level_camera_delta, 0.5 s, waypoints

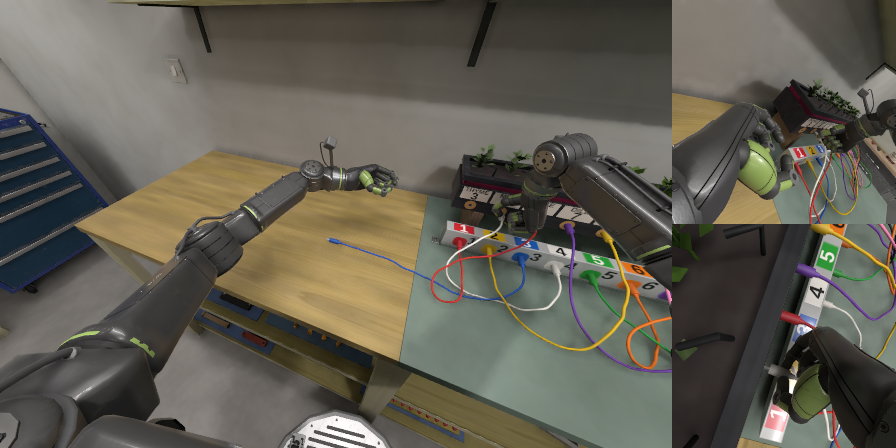R 430 394 447, -33 80 50, 73 55 -41, 2, tips 17 34 106, 19 58 107, 7 45 63, -10 43 56, -22 42 51. L 156 330 496, 82 22 -54, -55 1 -84, 9, tips 18 -30 106, 18 -64 108, 6 -43 74, -10 -40 66, -21 -39 59. Base. Camera 507, 0 68 74, 100 0 0

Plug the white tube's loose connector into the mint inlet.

R500500501500500500498t504519489i504482488m500499501r500499501l500500501 L500500500500500500501i500500500m500500500r500500500l500500500 B500500500
